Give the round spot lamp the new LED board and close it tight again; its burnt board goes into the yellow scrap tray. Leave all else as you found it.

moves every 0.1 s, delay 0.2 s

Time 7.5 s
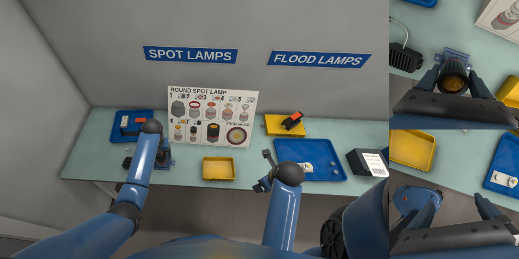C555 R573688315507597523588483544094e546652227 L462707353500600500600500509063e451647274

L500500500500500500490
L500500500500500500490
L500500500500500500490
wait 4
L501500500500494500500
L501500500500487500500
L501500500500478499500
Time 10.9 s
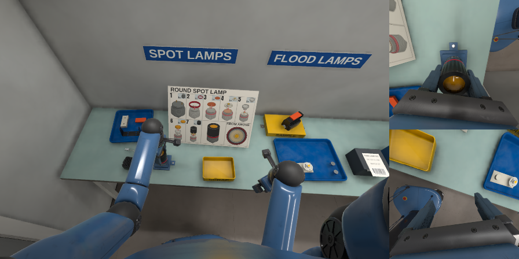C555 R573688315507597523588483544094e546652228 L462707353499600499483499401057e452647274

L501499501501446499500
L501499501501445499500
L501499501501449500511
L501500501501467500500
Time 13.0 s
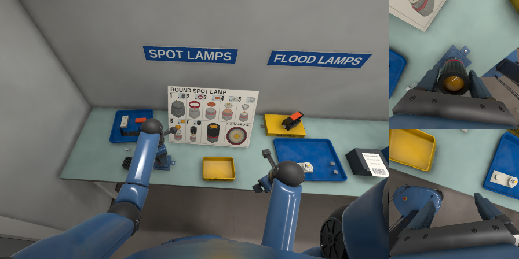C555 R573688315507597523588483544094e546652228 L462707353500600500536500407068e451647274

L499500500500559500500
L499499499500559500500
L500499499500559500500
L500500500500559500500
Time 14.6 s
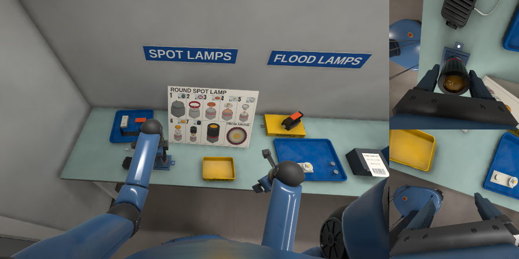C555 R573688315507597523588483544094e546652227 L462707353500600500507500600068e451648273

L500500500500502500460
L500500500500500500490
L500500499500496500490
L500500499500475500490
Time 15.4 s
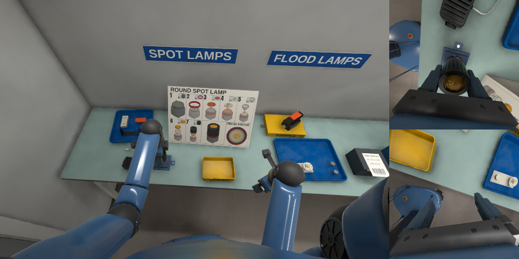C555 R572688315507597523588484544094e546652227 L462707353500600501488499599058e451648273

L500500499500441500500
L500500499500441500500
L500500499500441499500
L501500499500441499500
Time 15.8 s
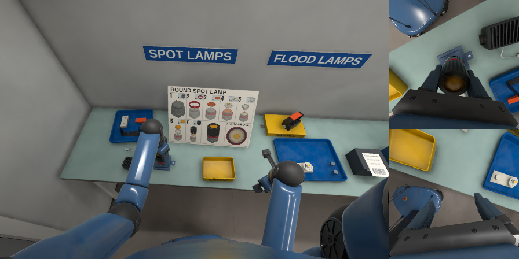C555 R573688315507597523588483544094e546652227 L462707353499600501415499553058e451648273

L501500499500440499500
L501500499499441499500
L501500499499441499500
L501500499500441499500
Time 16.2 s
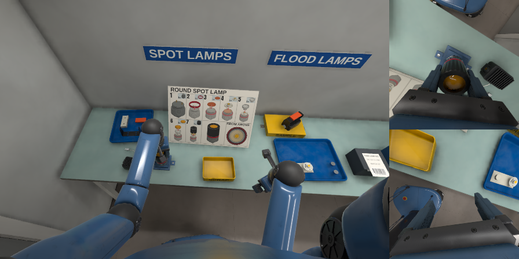C555 R573688315507597523588483544094e546652227 L462707353499600501406499467058e452648273

L501500499500441499500
L502500500500440499500
L502500500500441500500
L502500500500441500500
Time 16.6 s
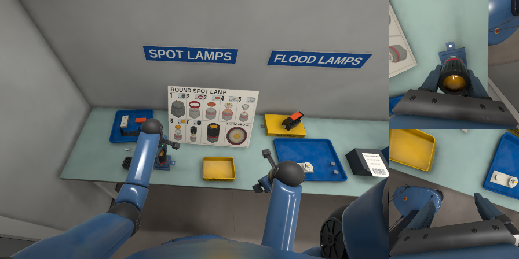C555 R573688315507597523588483544094e546652227 L462707353499600500467499405058e451647274

L501500500501441499500
L501500500501441499500
L501500500501444499510
L501500501500461500500
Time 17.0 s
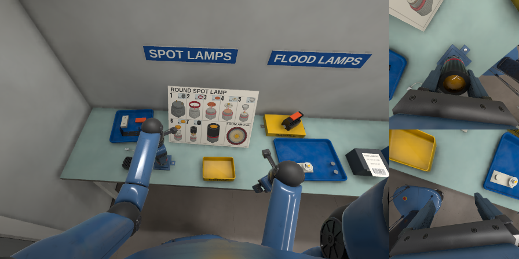C555 R573688315507597523588483544094e546652228 L462706353500600499554500416058e451647274

L501500501500480500500
L501500501501492500500
hold
hold
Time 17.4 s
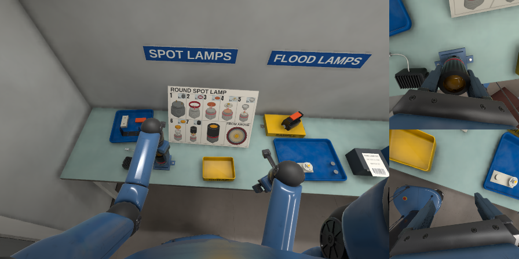C555 R573688315507597523588483544094e546652228 L462706353500600499592500461060e451647274

hold
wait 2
R491500504501498502500 L500500499500525500500
R479500510503497505500 L500500499499550500500
R464501517506494509500 L500500500499558500500
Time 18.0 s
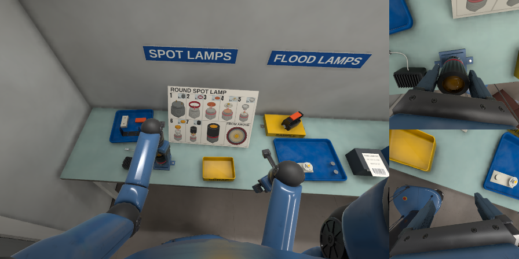C555 R573688315507597523588483544094e546652228 L462706353500600500593500462068e451647274

R451501522508492513500 L500500501500559500500
R444500526510491515500 L499500500500559500500
R440500528512490515500 L499500499500559500500
R438500528512490515500 L500500500500559500500
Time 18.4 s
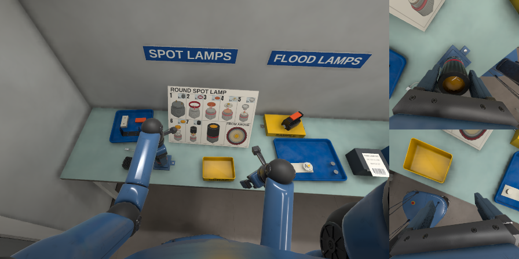C555 R558689322492595530586491551094e549652227 L462707353500600499536500407068e451647274

R439499528513490515500 L500499500500559500500
R440498528513490515500 L500499500500559500500
R442498527513491514500 L500500500499559500500
R451498523512493512500 L500500500499559500500
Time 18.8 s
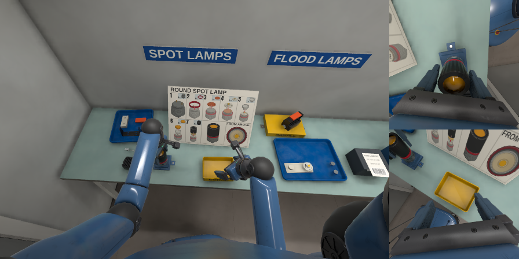C555 R531689334468584543578498562094e554652230 L462707353499600500449500414068e451647274

R461498518510495510500 L500500500500559500500
R473498512507497507500 L499500499500559500500
R483498507505498504500 L499499499500559500500
R492499504 L500499500500559500500
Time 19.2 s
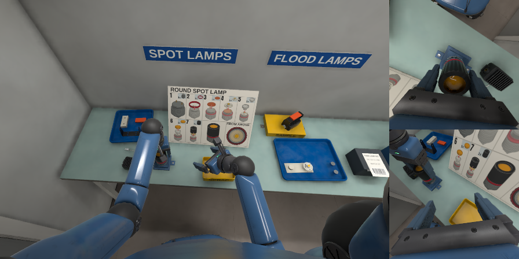C555 R510688344449569551571500570094e557654236 L462707353499600500401499486068e451647273

R498500501501499501500 L500500500500560500500
R500500500 L500500500500559500500
L500500500500559500500
L500499500500559500500
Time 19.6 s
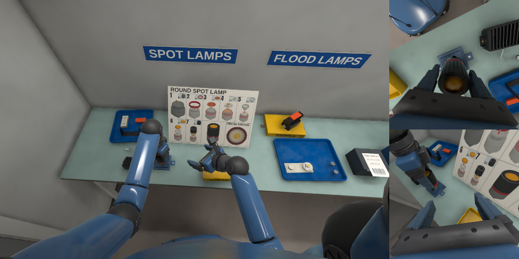C555 R505688346445565553570500572094e557654237 L462707353500600500428500569068e451648273

L500499500500556500460
L500500500500539500460
L500500500500520500460
L500500500500508500460
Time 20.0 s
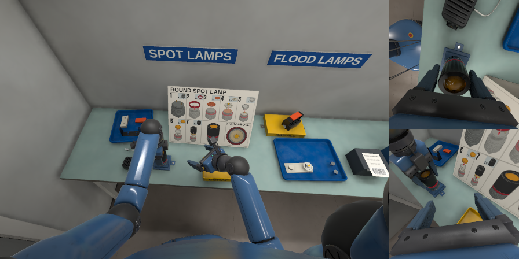C555 R505688346445564553570500572094e557654237 L462706353500600500507500600068e451648273

L500499500500502500490
L500499500500500500490
L500499500501496500490
L500499500501475500500
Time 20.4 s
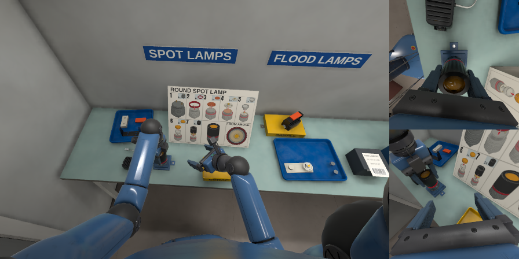C555 R505688346445564553570500572094e557654237 L462707353500600500526500597057e451648273

L500499500500453500500
L500499500500443500500
L500499500500441500500
L500499500500441500500
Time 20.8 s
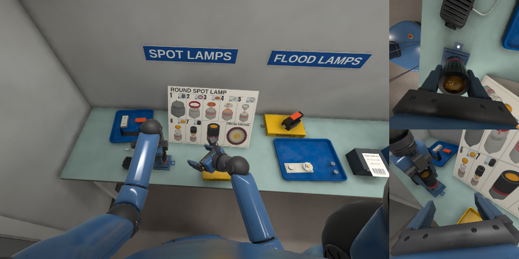C555 R505688346445564553570500572094e557654237 L462707353500600501489500599057e451648273

L500499500500440500500
L500499500500441500500
L500499500500441500500
L500499499500441500500
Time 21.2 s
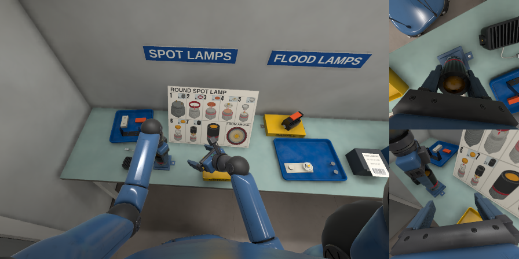C555 R505688346445564553570500572094e557654237 L462707353500600500415500553057e451648273

L500499499500441500500
L500499499500441500500
L500499499500440500500
L500499499500441500500
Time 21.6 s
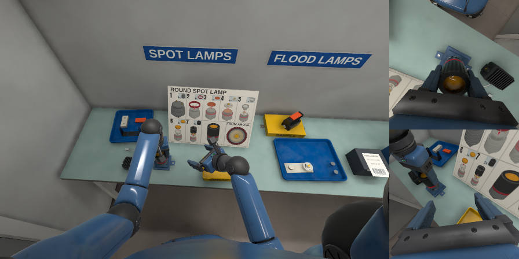C555 R505688346445564553570500572094e557654237 L462707352500600500406500467057e451648273

L500499499499441500500
L500499499499441500500
L500499499500441500500
L500499499500440500500
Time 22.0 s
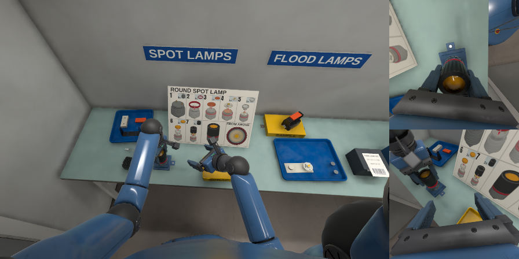C555 R505688346445564553570500572094e557654237 L462706353500600500467500406057e451647273

L500499499499441500500
L500499499499441500500
L500499499500444500511
L500499499500461500500
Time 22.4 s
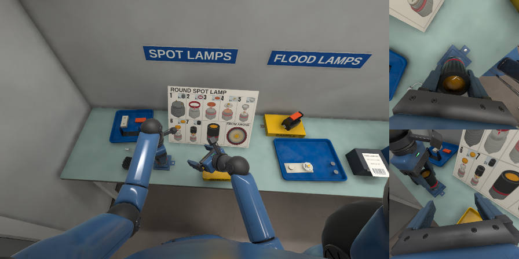C555 R505688346445564553570500572094e557654237 L462706353500600500553500415057e451647273

L500500499500480500500
L500500499499492500500
hold
hold
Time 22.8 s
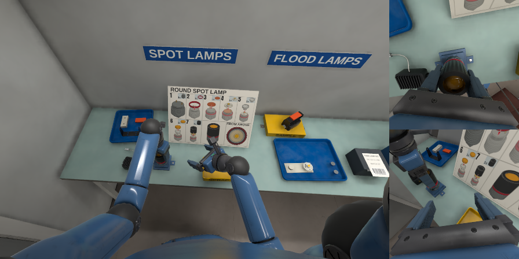C555 R505688346445564553570500572094e557654237 L462706352500600500592500460066e451648273

L500500500500500500500
hold
L500499500
R500499500
hold
